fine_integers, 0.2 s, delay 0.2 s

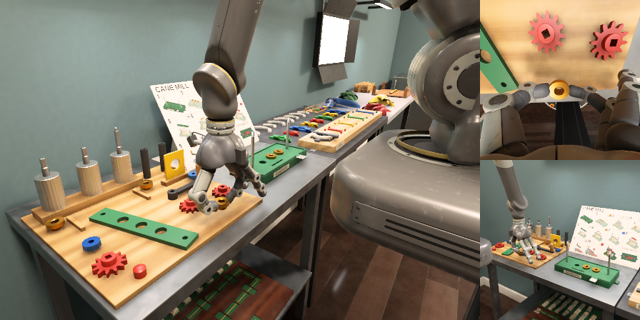R 433 89 43, 0 0 -100, -3 -100 0, 29, tips 0 -29 157, 30 110 168, 0 23 159, -30 110 168. Base. Camera 26 496 384, 61 -70 -37, -75 -66 0
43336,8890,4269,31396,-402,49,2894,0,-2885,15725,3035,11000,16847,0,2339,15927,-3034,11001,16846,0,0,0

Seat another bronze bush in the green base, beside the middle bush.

44297,6254,12832,31328,-2743,4,1445,0,-2008,15403,3034,9923,17498,0,867,15288,-3034,9924,17497,1,0,0
